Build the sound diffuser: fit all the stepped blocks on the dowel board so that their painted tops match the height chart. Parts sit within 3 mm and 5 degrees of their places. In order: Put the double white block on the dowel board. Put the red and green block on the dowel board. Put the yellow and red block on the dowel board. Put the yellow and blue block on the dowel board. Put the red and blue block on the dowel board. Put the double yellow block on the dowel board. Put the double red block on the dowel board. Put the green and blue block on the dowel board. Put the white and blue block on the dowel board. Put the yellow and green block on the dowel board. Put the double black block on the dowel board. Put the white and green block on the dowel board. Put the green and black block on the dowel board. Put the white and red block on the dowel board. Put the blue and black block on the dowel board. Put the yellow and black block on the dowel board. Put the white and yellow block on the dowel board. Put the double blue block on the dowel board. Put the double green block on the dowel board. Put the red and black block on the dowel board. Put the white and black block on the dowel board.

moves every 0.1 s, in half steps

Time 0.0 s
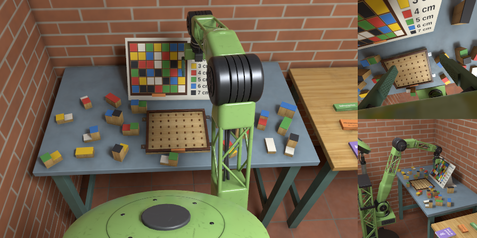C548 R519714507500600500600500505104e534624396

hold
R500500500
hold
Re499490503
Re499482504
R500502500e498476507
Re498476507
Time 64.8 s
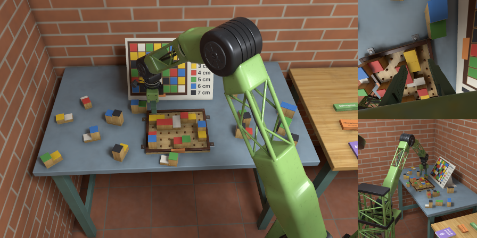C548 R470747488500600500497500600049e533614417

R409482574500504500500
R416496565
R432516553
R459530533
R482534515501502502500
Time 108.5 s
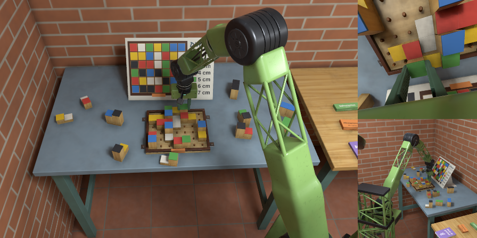C548 R506755492500600501400500495034e549610422

R500510500
R499510503
R500510500
R500510500
hold
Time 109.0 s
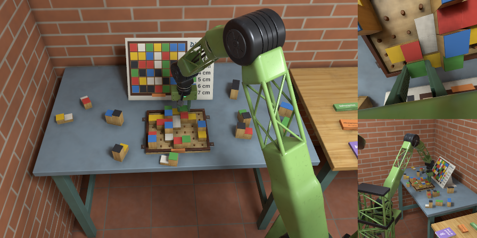C548 R506758492500600501400500495034e548611424

R500502500
hold
hold
R500502500500500500510
R500502500500500500509
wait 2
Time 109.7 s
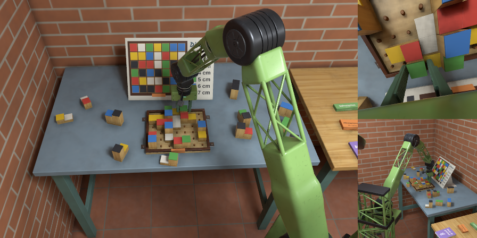C548 R506758493500600501400500495043e548612424

hold
hold
R500478500
R500452500498500501500
R493422511498502501500
R484410529498506501505
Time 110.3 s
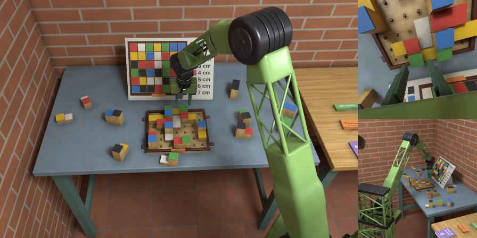C548 R505746494500600500400500496044e551608420

R471420557500512500500
R458444582500518500503
R453474592500520500500
R457492584500518500500
R464502567500514500500
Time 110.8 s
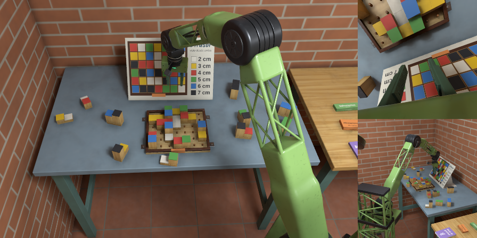C548 R494736515500600500401500512050e548614427

R473504551500512500500
R486500528
hold
hold
hold
